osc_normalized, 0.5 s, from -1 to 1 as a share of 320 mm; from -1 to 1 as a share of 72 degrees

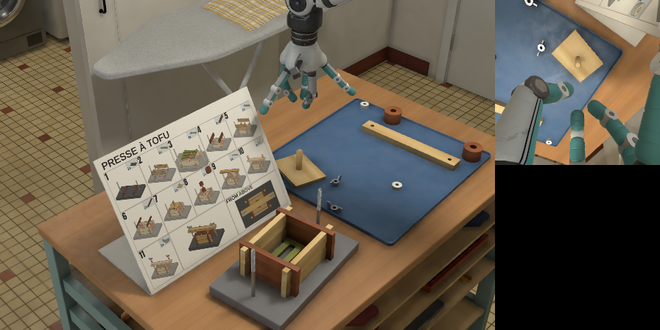R 744 57 219, -1 1 -100, 83 -56 -1, 26, tips 0 -21 147, 113 -36 129, 12 17 147, -12 17 147, -112 -36 130. Base. Camera 15 1333 1086, 46 -67 -59, -82 -57 -1

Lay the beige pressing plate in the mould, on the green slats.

[-0.001, 0.002, -0.337, 0.000, -0.004, 0.003, 0.67, 0.000, 0.000, 0.000, 0.000, 0.000, 0.000, 0.000, 0.000, 0.000, 0.000, 0.000, 0.000, 0.000, 0.000, 0.000, 0.000, 0.000, 0.000]
